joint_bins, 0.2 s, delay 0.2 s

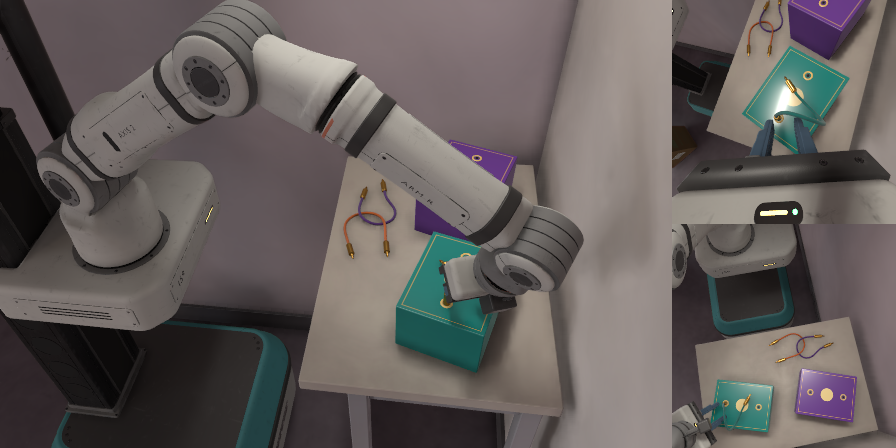R joints 18 47 72 20 85 45, 633 -105 850, -25 43 -87, 92 37 -8, 28. Torso joints 375. Camera 575 -630 1498, -15 69 -71, 99 15 -6

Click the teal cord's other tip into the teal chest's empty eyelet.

114 120 138 104 111 143 66 128
